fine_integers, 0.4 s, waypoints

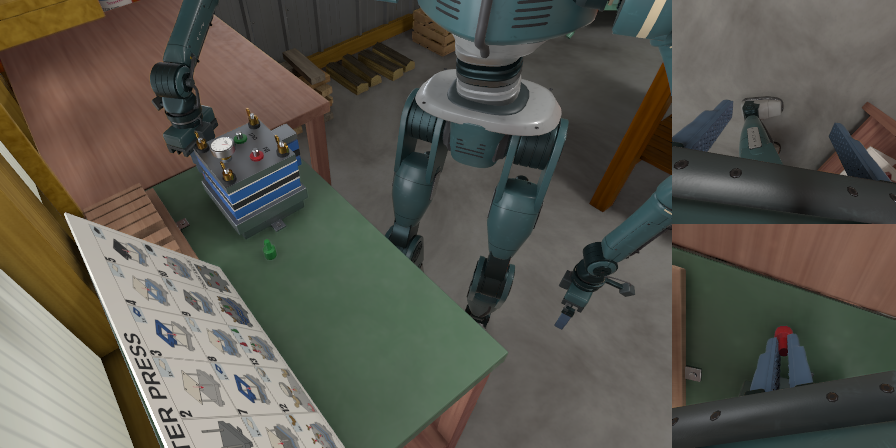R 351 -506 897, 0 0 -100, -100 -6 0, 10. L 97 327 495, -1 -1 -100, 99 -17 -1, 110. Camera 853 134 1533, -55 -35 -75, -46 88 -7
35097,-50602,89663,22853,-21505,0,1025,9667,32744,49519,24022,20226,-148,11000

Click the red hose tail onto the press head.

32253,-46695,104890,24210,-20070,-33,17,9661,32747,49519,24021,20227,-150,11000
